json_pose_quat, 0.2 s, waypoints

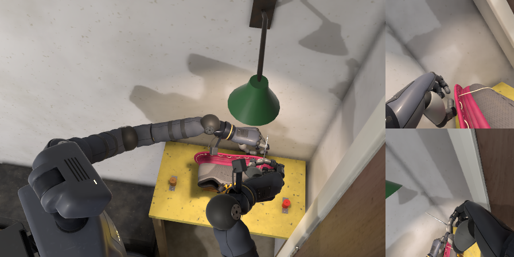R 519 -128 625, 48 74 -47, 82 -57 -6, 0, tips 17 40 107, 19 50 108, 6 44 69, -10 41 61, -21 40 56. L 708 51 223, 38 -39 -84, -65 53 -55, 5, tips 18 -33 106, 18 -61 108, 7 -44 74, -10 -40 66, -22 -39 60. Base. Camera 119 -448 1487, 28 47 -83, 87 -50 1
{"right": {"position": [0.519, -0.128, 0.625], "rotation": [0.260, -0.768, -0.384, -0.441], "gripper": 0.000, "thumb": [0.017, 0.040, 0.107], "index": [0.019, 0.050, 0.108], "middle": [0.006, 0.044, 0.069], "ring": [-0.010, 0.041, 0.061], "little": [-0.021, 0.040, 0.056]}, "left": {"position": [0.708, 0.051, 0.223], "rotation": [0.096, -0.402, 0.870, -0.270], "gripper": 0.005, "thumb": [0.018, -0.033, 0.106], "index": [0.018, -0.061, 0.108], "middle": [0.007, -0.044, 0.074], "ring": [-0.010, -0.040, 0.066], "little": [-0.022, -0.039, 0.060]}, "base": [0.000, 0.000, 0.000]}

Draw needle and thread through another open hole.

{"right": {"position": [0.537, -0.109, 0.578], "rotation": [0.237, -0.796, -0.395, -0.393], "thumb": [0.018, 0.044, 0.105], "index": [0.020, 0.045, 0.105], "little": [-0.021, 0.039, 0.056]}, "left": {"gripper": 0.004, "little": [-0.021, -0.039, 0.060]}}
